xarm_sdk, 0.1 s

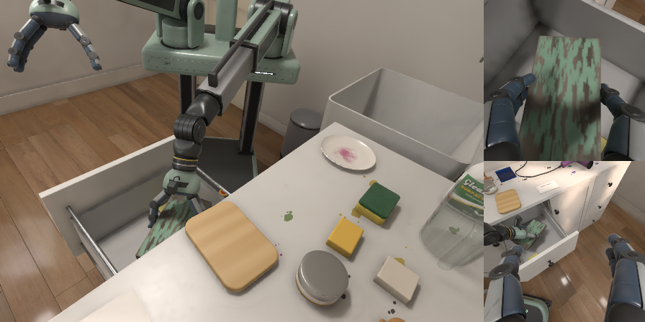R 579 -348 1050, 73 17 -66, 22 -97 0, 126, tips 0 -75 146, 12 74 147, -12 74 147. L 758 -90 736, 55 -9 -83, -23 -97 -5, 100, tips 0 60 146, 12 -52 148, -12 -61 147. Camera 1156 -3 1316, -75 9 -66, 3 99 11
right.set_servo_cartesian([578.7, -348.5, 1050.1, 179.6, -48.7, 13.2])
right.set_gripper_position(850)
right.move_thumb(0.0, -74.9, 145.6)
right.move_index(11.5, 73.6, 146.7)
right.move_middle(-11.5, 73.6, 146.7)
left.set_servo_cartesian([757.6, -89.7, 736.0, -176.3, -33.9, -15.6])
left.set_gripper_position(672)
left.move_thumb(0.0, 60.4, 146.2)
left.move_index(11.5, -52.1, 147.5)
left.move_middle(-11.5, -60.8, 146.6)

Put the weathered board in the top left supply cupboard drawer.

left.set_servo_cartesian([774.6, -68.6, 695.1, -176.4, -33.9, -15.6])
left.set_gripper_position(570)
left.move_thumb(0.0, 28.3, 145.3)
left.move_index(11.5, -34.9, 147.1)
left.move_middle(-11.5, -29.1, 146.3)
